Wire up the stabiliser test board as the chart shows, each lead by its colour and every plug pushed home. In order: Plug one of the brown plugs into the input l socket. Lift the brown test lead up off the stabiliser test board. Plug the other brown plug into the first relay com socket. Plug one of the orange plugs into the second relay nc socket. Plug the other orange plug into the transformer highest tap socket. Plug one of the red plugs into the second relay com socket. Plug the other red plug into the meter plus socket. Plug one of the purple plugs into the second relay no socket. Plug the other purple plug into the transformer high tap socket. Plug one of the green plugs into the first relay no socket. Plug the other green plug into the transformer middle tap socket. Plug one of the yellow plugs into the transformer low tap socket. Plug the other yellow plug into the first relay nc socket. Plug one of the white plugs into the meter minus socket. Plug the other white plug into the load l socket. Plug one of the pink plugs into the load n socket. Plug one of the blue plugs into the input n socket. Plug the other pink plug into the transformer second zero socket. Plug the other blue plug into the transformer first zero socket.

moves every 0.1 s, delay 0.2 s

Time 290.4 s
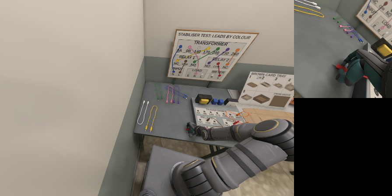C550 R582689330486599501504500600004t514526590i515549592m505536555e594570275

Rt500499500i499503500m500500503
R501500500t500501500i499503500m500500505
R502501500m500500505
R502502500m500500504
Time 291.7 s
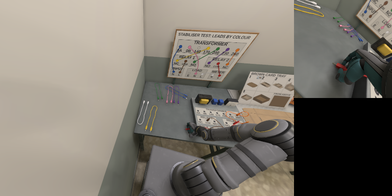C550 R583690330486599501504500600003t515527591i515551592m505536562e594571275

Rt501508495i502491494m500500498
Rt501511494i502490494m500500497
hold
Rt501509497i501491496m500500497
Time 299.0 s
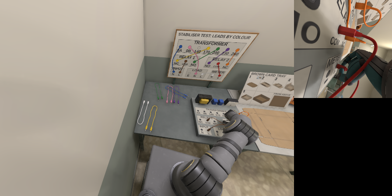C550 R683676313530558424593500537002t514529590i515548592m505538552e600603292

hold
R500501500t504515492i504484488
R500498500t501505498i501494497
R500497500500500500500t500499500i500501500
Rt500498500
R500498501t500498500i500502500
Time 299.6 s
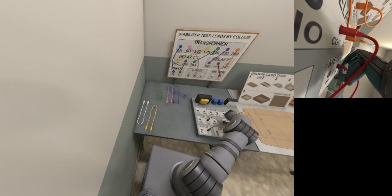C550 R683676313530558424593500537002t514529590i515548592m505538552e599602292

R500496502t500498500i500502500
R499490504t499494501i499507500m500499502
R498481506t500493500i499507499m500499505
R496470509t500496500m500498506
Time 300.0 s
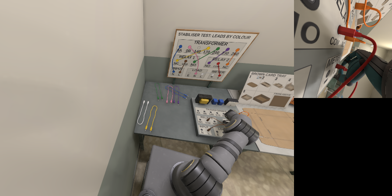C550 R683676313530558424593500537005t514526591i515551593m505538552e599602292

R495462511t501499499m500499506
R495457513m500500505
R495455513m500500504
R495459512
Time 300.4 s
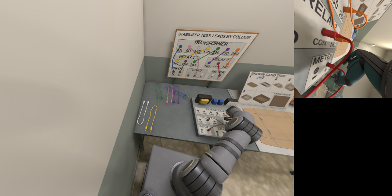C550 R682666316531558424593500537013t514521591i514557592m505536558e598596292

R496465509e496485497
R498478505
R499489502
hold
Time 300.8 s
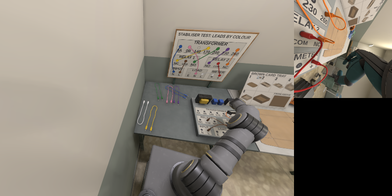C550 R680652321531558425593500537013t514521590i514558592m505536562e595589291

hold
hold
B501500500
B508501500
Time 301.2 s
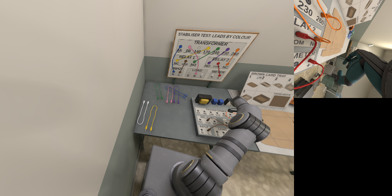C550 R680649321530558424593500537013t514521590i514558592m505536562e595588291

B520503500
B535504500
R501501503 B547505500
B554506500
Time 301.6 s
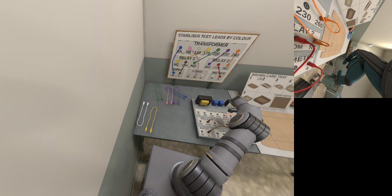C550 R680649322530558425593500537013t514521590i514558592m505536562e595588290

B558507500
B558507500
B553506499
B545505499
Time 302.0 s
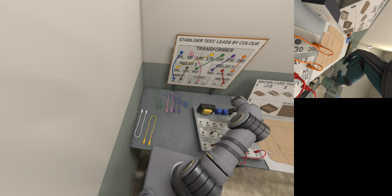C550 R680649321530558424593500537013t514521590i514558592m505536562e595588288

B533504500
B519503500
hold
hold
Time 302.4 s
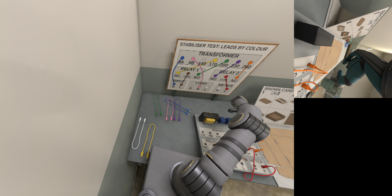C550 R680649321530558424593500537013t514521590i514558592m505536562e595588289

hold
hold
hold
hold
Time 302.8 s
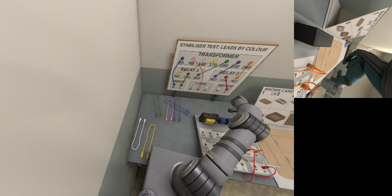C550 R680649321530558424593500537013t514521590i514558592m505536562e595588291

hold
R487495504503494501500
R472492509506487503500
R456491512509480505500
R448496514510475507500
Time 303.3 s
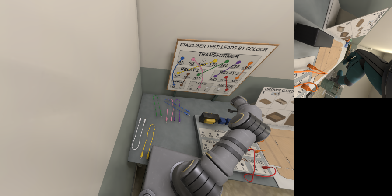C550 R679649321532559425592500539013t514521590i514558592m505536562e594586290

R445499514511472508500
R446500514511471510500e474460470
R449501513510470512500
R452501512509469513500
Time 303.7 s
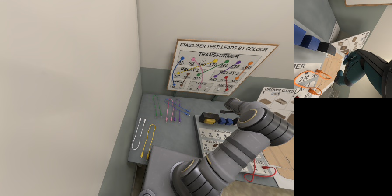C550 R663647327547569445577499564013t514521590i514558592m505536562e586567282

R454501512508469514500
R455501512507469514500
R457502512505469515500
R459502511503469515500
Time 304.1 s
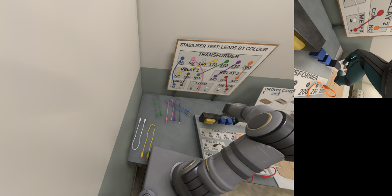C550 R645648332552581473547500588013t514521590i514558592m505536562e577556272

R462502511502470515500
R463501511501470515500
R463501512500470515500e509503492
R463500513499469515500
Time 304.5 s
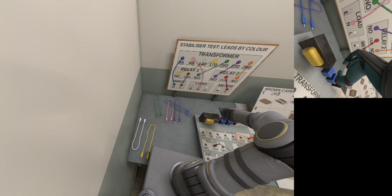C550 R629649337543590495510500599013t514521590i514558592m505536562e576553265

R463501514497469515500
R463501514496469515500
R462501515494469515500
R462502515493469514500
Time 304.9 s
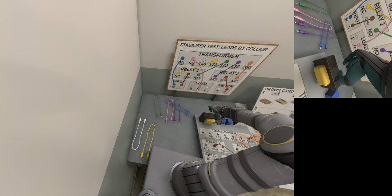C550 R614649342525597507472501596013t514521590i514558592m505536562e578554264

R462503515492470513500e508515530
R462505515491471511500e503516536
R460508516490470510500e498519542
R458512517488469509500e495524547
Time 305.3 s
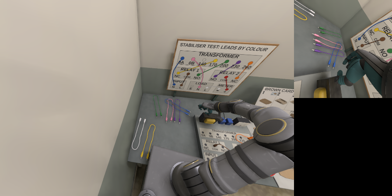C550 R600650347505600504438500578013t514521590i514558592m505536562e582559271

R457518517487469508500e490529551
R457524517487470507500e484535554
R459531516487471506500e479542554
R461537515487472504500e474550553
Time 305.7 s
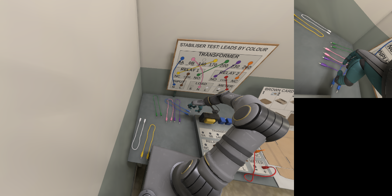C550 R584654352494599489413500549013t514521590i514558592m505536562e581567288

R466540513488474502500e473553546
R471539510490479501500e474553536
R478534507494487501500e478541524
R484527505e484528514
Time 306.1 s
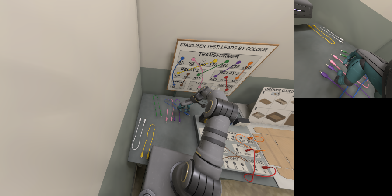C550 R570667357496596471401500515013t514521590i514558592m505536562e572584307

R491516503e491513507
hold
hold
hold
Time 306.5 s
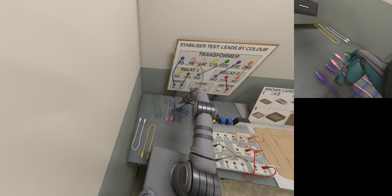C550 R563677359499594465400500503013t514521590i514558592m505536562e566596313

hold
R499504491500501500500
R496509480500503500500
R494513470500506500500
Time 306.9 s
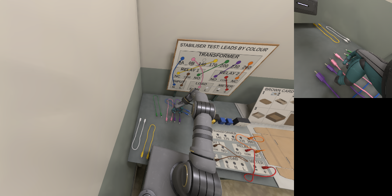C550 R563678359499594466400500504013t514521590i514558592m505536562e566597314

R493515465501508500500
R494516466500508500500
R495516470500507500500
R496516478
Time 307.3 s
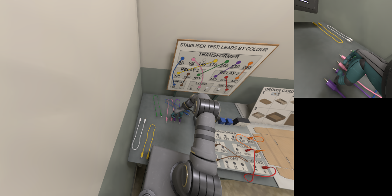C550 R561683348496594467401500511013t514521590i514558592m505536562e565589311

R498516486500502500500
R499514493
R500511498
R501507502
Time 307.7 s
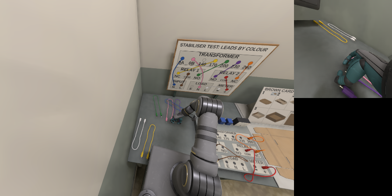C550 R559689341494594467401500516013t514521590i514558592m505536562e566586310

R501503507
R502501513
R503500519
R505500522
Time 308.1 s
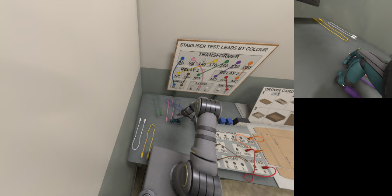C550 R559691342494594467401500516013t515521590i514558592m505536562e566589311

R505501522
R504501517
R502501512m500501501
Rt499501501
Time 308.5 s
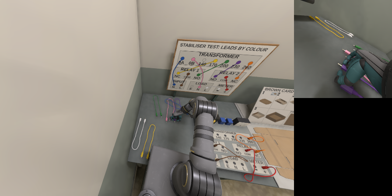C550 R561691350494594467401500516013t515521590i514558592m505536562e566594313

hold
R501501501
R501501501500500500500t496501500
hold
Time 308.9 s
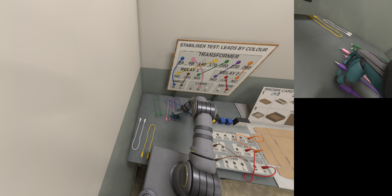C550 R561691352494594467401500517013t516521591i514558592m505537563e566596314

hold
Rt496501499i500499500
Rt498505499i500495500
Rt499505499i501495500
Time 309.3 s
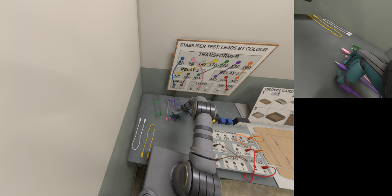C550 R561691352495594467401500517013t516522591i514558592m505537563e566596314

Rt499504500i501495500
Ri501495500
Rt498502500i500495500
Rt498502500i500495500
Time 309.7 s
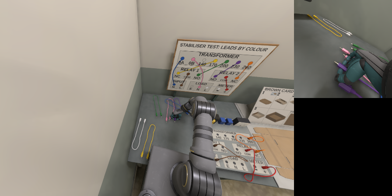C550 R561691352495594467401500517006t516526590i515552592m505537563e566596313

Rt499498500i500499500
Rt500503498i501495497m500499498
Rt500508495i502491494m500500497
Rt500511494i502489493m500500497
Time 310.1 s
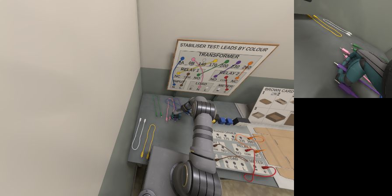C550 R561691352495594467401500517004t515526591i515549592m505537563e566596313

Rt500508496i501492496m500500497
Rt500505498i501494498m500500497
Rt500506498i501493498
Rt501508497i502492496m500500497
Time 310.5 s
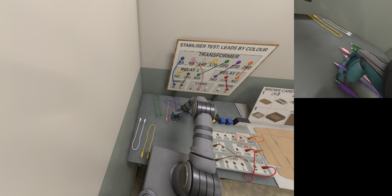C550 R561692352494594467401500517002t515528589i515548591m505537559e566596313

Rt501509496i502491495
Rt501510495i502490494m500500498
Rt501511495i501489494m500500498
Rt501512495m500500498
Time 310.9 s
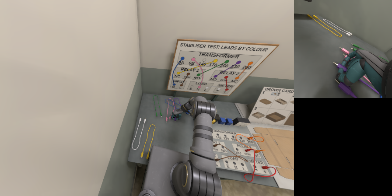C550 R561691352494594467401500517002t516528590i517548591m505537556e566596313

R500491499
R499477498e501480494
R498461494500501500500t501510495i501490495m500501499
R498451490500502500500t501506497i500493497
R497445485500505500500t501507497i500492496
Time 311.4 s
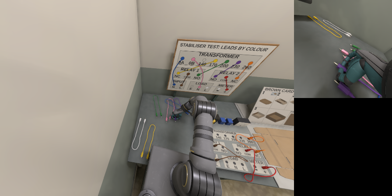C550 R561688352495594467401500517001t515528590i517548591m506537554e566593313

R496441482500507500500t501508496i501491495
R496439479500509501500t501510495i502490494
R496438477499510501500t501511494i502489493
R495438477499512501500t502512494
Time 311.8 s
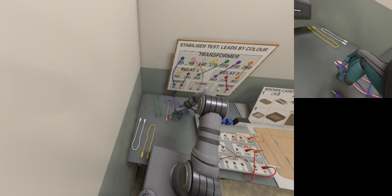C550 R560669347493594468402500522002t516528590i516547592m505538553e564576305

R495438477499512500500
R496438479499513500500
R496439480499513501500
R497439481499513501500
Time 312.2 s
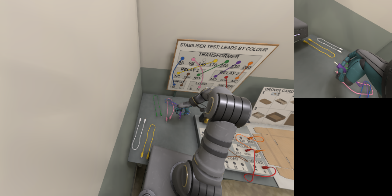C550 R558647339488595469407500536002t515528590i516547592m505538553e559559290

R497438481499513501500
R497437482499514501500
R496437483500514501500
R497438484500514500500
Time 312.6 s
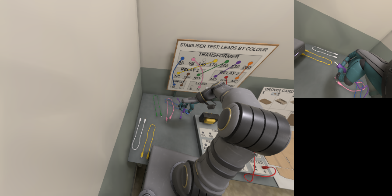C550 R557625332483594472414500551002t516528590i516547592m505538553e555549272

R497438485499513500500
R497438486499513500500
R497438486499512501500
R497438486500512501500
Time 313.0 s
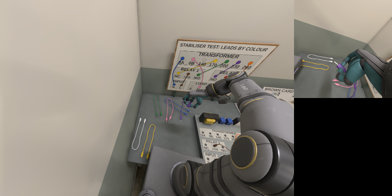C550 R555602326478594475424500565002t516528590i516547592m505538553e551546255

R498438486500511501500
R498442488500510500500
R498448489500508500500
R498457491500506500500
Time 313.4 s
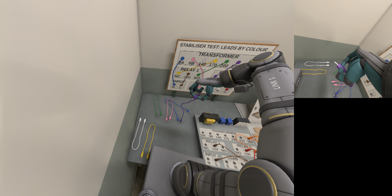C550 R554579321474594479435500576002t516528590i516547592m505538553e548546245

R498465493499504501500
R499476495499503501500
hold
Rt502508496i501492495
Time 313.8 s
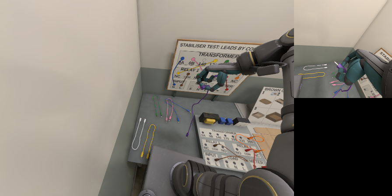C550 R553562317473594481442500582002t516528590i516547592m505538553e547546243

Rt501505498i500495497
hold
hold
Rt501505497
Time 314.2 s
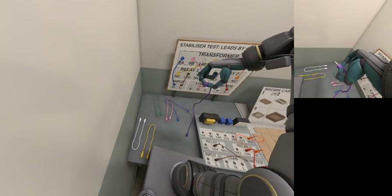C550 R552559316472594481443500582002t516528591i515547592m505538553e547546243

hold
R502500502
hold
hold
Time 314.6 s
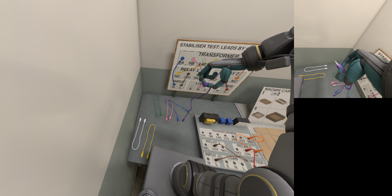C550 R552559316472594481443500582002t517528590i515547592m505538553e547546243

hold
hold
hold
hold
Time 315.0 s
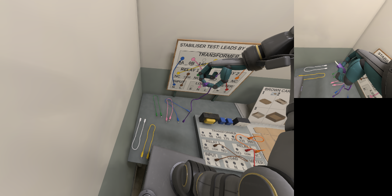C550 R553559317472594481443500582002t517527590i515547592m505538553e547546244

hold
hold
hold
hold
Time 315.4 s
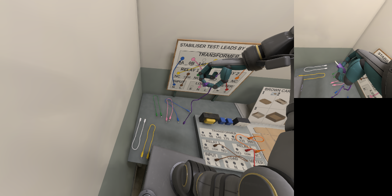C550 R553559317472594481443500582002t517527590i515547592m505538553e547546244

hold
hold
hold
hold
